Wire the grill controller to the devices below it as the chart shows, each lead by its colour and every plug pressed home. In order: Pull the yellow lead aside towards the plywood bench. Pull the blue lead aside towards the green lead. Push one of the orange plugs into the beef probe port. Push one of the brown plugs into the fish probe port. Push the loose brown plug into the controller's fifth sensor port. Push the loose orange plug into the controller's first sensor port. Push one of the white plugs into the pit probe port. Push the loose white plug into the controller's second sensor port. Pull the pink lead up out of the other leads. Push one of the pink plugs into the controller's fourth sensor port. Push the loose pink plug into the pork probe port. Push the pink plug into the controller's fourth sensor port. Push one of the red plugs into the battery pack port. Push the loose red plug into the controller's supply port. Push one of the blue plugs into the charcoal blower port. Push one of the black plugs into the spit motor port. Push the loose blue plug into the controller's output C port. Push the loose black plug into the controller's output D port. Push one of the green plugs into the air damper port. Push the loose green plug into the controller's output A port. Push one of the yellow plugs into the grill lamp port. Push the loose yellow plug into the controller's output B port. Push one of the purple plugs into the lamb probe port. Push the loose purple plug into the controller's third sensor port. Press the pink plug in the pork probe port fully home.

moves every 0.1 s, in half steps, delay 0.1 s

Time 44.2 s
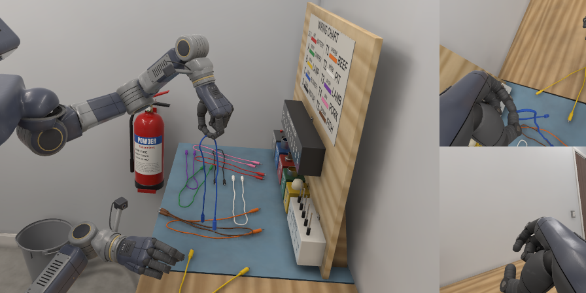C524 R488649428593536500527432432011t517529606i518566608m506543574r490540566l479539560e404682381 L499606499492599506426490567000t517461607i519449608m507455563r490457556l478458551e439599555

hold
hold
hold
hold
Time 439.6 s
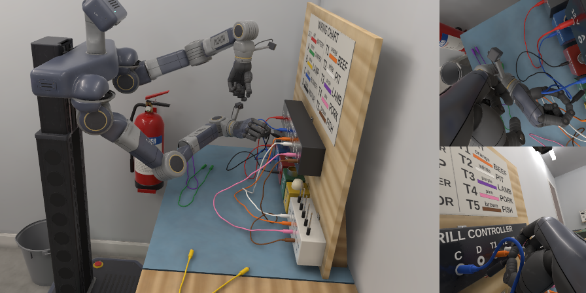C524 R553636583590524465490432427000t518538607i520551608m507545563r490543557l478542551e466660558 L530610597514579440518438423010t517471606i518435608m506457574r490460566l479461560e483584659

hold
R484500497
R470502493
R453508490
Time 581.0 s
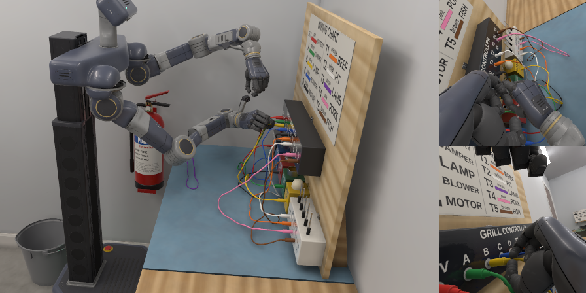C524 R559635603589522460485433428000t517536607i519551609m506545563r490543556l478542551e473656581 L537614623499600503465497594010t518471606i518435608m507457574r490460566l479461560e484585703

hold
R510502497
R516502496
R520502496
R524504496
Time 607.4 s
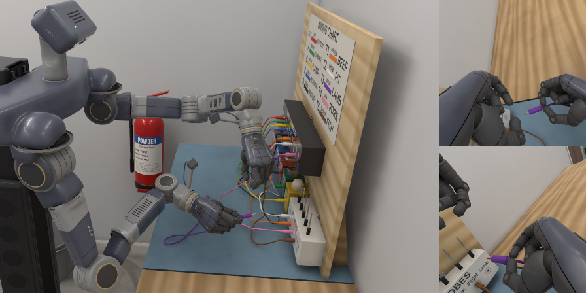C524 R525663489594534511517484403000t517536606i519553609m507545563r490543556l478542551e434680450 L529636497499600503465497594010t517471607i518435608m506457574r490459565l479461559e485614580

R528550499527512509500e525488512 L498426546
R530546499529512509500e529486511 L500434542
R532540497531512511500 L499448534
R532534499531512511500 L499462528
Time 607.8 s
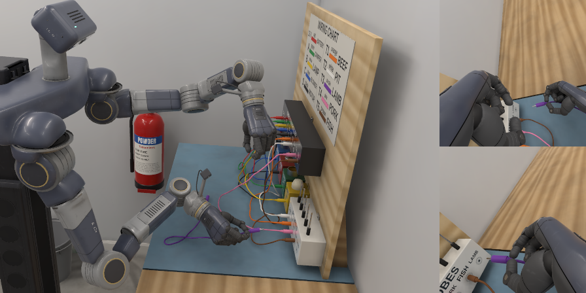C524 R533675488592538509506509401000t517536606i519553609m507545563r490543556l478542551e440678453 L529618507499600503466497594010t517471607i518435608m506457574r490460566l479461559e483605584

R534528499529512509500 L499478516
R534524497529512509500
R536518497529512511500 L496498498
R538514498527510511500e524486526
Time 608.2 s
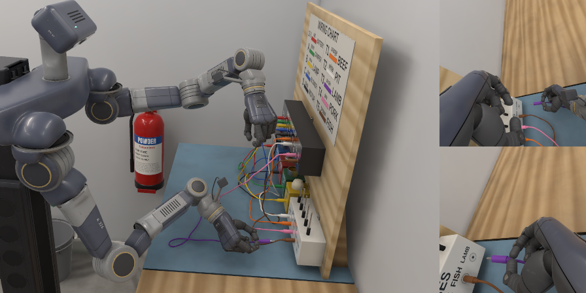C524 R540681488590541510497529404000t517536606i519553609m507545563r490543556l478542551e445676456 L529614511499600503466497594010t517471607i518435608m506457574r490460566l479461559e483603585

R536510497521508508500e515490532
R534508499516506505500i502490494e515488530
R532502499510504503500i502491495e516488526
R528500497i502491494e510492523 L498500500
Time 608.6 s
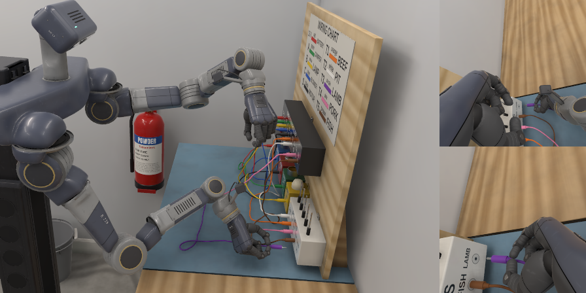C524 R548685488589545511488544411000t517536606i519553609m507545563r490543556l478542551e449673462 L529614510499600503466497594010t517471607i518435608m506457574r490460566l479461559e483603585

R516500497
hold
hold
hold
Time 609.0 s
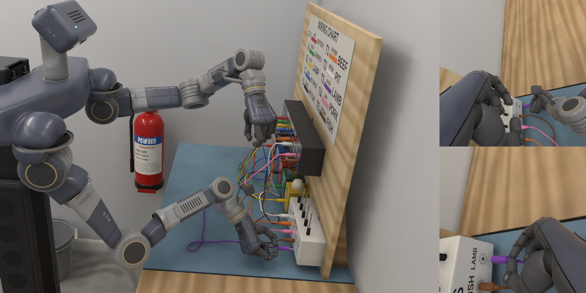C524 R553685488588546511487545412000t517536606i519553609m507545563r490543556l478542551e450672465 L529614510499600503465497594010t517471607i518435608m506457574r490460566l479461559e483603585

R498498498
R502498498
R506498499e501498510
R508498499e501498514
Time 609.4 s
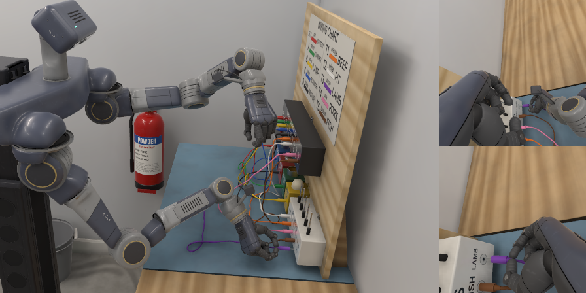C524 R553685487588546511488545412000t517536606i519553609m507545563r490543556l478542551e450672465 L529614510499600503465497594010t517471607i518435608m506457574r490460566l479461559e483603585

R506500499e503496510
R504500498e503496506
R502498500
R502496498
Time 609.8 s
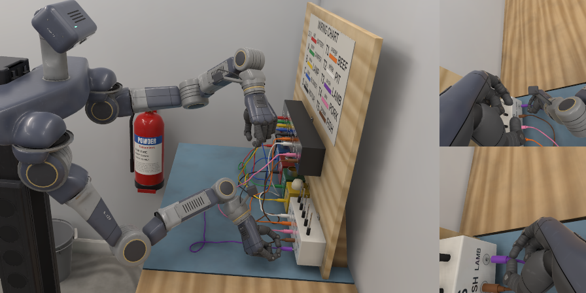C524 R555685487588546511488545412000t517536606i519553609m507545563r490543556l478542551e450672467 L529614510499600503465497594010t517471607i518435608m506457574r490460566l479461559e483603585

R503494494
R503494494
R504496496
R508498499t501511495i502489493e503496512
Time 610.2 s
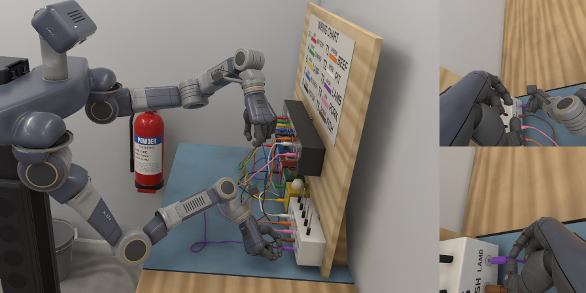C524 R556684487588546511488545412000t517536606i519553609m507545563r490543556l478542551e451671467 L529614510499600503465497594010t517471607i518435608m506457574r490460566l479461559e483603585

R508500499t502512494i503488492e501498516
Rt502514492i503486490
R502498500t502516491i503485489
Rt503517490i504483488
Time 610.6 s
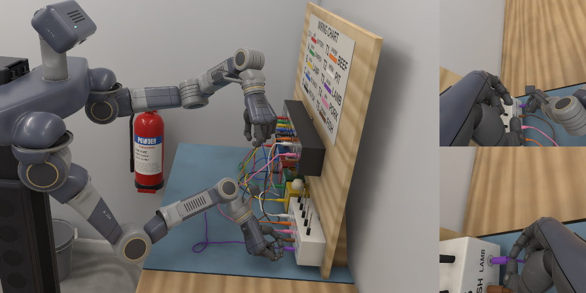C524 R557685487588546511488545412000t517537607i519553609m507545563r490543556l478542551e451671469 L529614510499600503465497594010t517471607i518435608m506457574r490460566l479461559e483603585

Rt503518489i504483487
R502498498
R508498499
R514498499
R516498499500500498500
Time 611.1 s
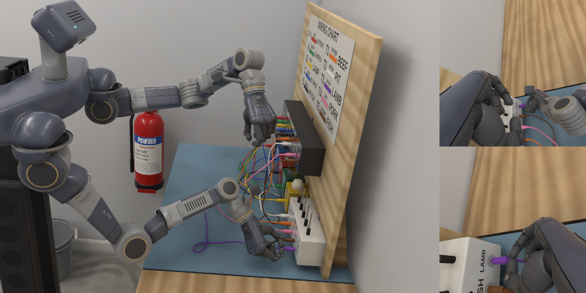C524 R557684486588546511487545412000t517537606i519553609m507545563r490543556l478542551e451671469 L529614510499600503465497594010t517471607i518435608m506457574r490460566l479461559e483603585

R520498500
R524496500
R524496500
hold
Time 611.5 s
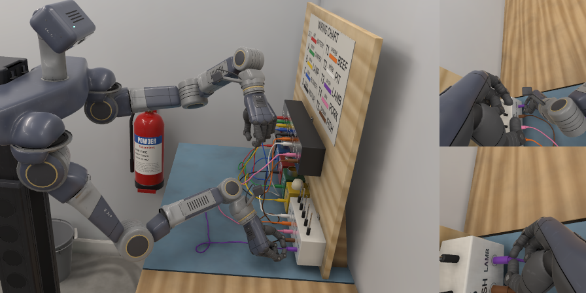C524 R559684487588546511487545412000t515537605i519554609m507545563r490543556l478542551e452670470 L529614510499600503465497594010t517471607i518435608m506457574r490460566l479461559e483603585

hold
hold
R506498499t504517491
R496498498t504511494i503488491m500500502r500499502l500499501
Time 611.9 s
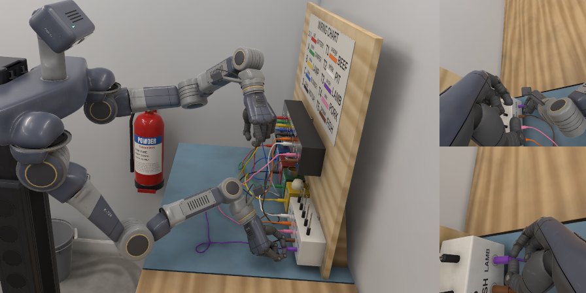C524 R559684487588546511487545412000t515537605i519554609m507545563r490543556l478542551e453669470 L529614510499600503466497594010t517471607i518435608m506457574r490460566l479461559e483603584

R494498497t503501499i501501496m500499506r500498506l501498505
Rt502493501i499510499m500499509r501497507l500499506
Rt502491502i499511500m500499508r500498508l501499507
R494496497m499500506r500499506
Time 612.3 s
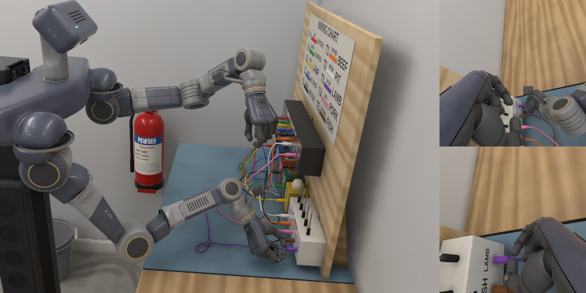C524 R559684487589545511488545412002t517534606i519559607m507543570r490540562l478540556e452670470 L530615510499600503465497594010t517471607i518435608m506457574r490460566l479461559e483603585

R486490497t500497500m499500504r500500504
R476482498498500500500r500501503
R474480502484502501500m500501500r500501501
R475480506470504499500i500499500m500500499r500500499
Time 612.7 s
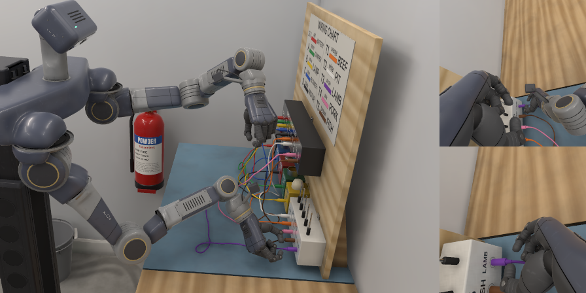C524 R555682486589545510488543411010t518529606i518565608m506543575r490540568l479539560e450671469 L529614510499600503465497594010t517471607i518435608m506457574r490460566l479461559e483603585

R475478510458504498500
R473478514450502499500
R468474515446498501500e506494505
R464472519443496503500
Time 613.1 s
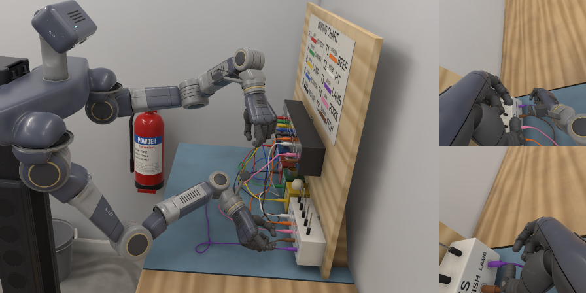C524 R549676489589546491487506401010t518529606i518564608m506543574r490540566l479539560e451671472 L529614510499600503465497594010t517471607i518435608m506457574r490460566l479461559e483603585

R460468518445492503500
R454464520447488503500
R444458517447486503500
R434452514449482503500t500499500i500501500
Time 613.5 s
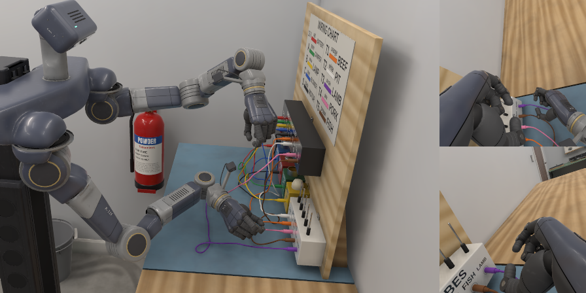C524 R541670492588543481494470405010t518529606i518564608m506543574r490540566l479539560e449672471 L529614510499600503465497594010t517471607i518435608m506457574r490460566l479461559e483603585

R421444507453474504500e450534449
R412438500458468502500e431540439
R409440489466466501500
R411442482476468498500
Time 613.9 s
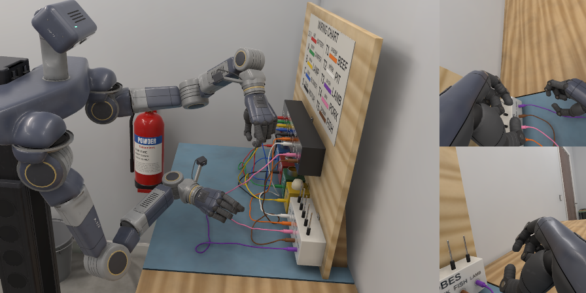C524 R523657494591539486514440421011t518528606i518565608m506543574r490540566l479539560e437680461 L529614510499600503465497594010t517471607i518435608m506457574r490460566l479461559e483603585

R426450479484474495500
R446462481492480495500
R471480487496488496500
R490494495
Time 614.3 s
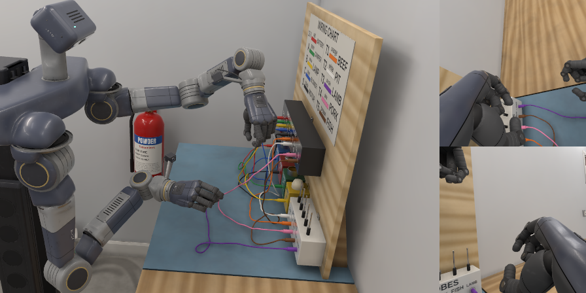C524 R509648490593537498526432431011t518528606i518565608m506543574r490540566l479539560e414686456 L529614510499600503465497594010t517471607i518435608m506457574r490460566l479461559e483603585

hold
hold
hold
hold
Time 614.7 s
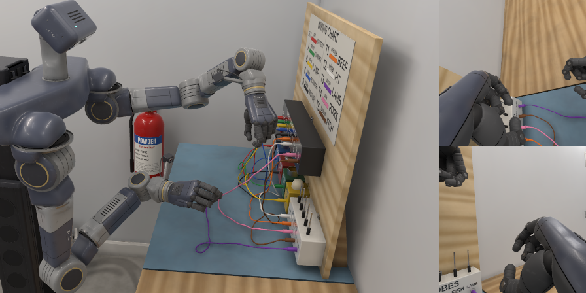C524 R509648490593536499526431432011t518528606i518565608m506543574r490540566l479539560e410686456 L529614510499600503465497594010t517471607i518435608m506457574r490460566l479461559e483603585

hold
R498498502
hold
hold
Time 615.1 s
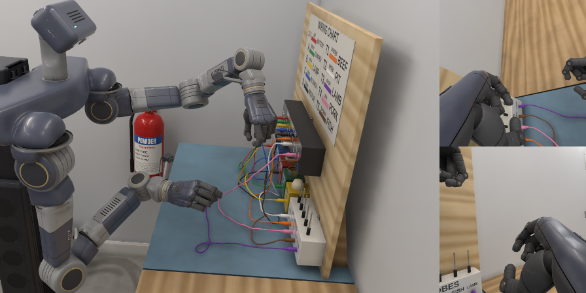C524 R509648490593536499525432432011t518528606i518565608m506543574r490540566l479539560e410686456 L529614510499600503465497594010t517471607i518435608m506457574r490460566l479461559e483603585

hold
B500503500
B500510500
B500521500
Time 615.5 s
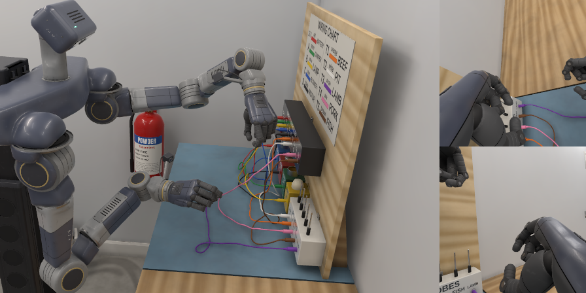C524 R509648491593536499525432432011t518528606i518565608m506543574r490540566l479539560e411686456 L529614511499600503465496594010t517471607i518435608m506457574r490460566l479461559e483603585

B500533501
B500543501
B501551501
B501557501
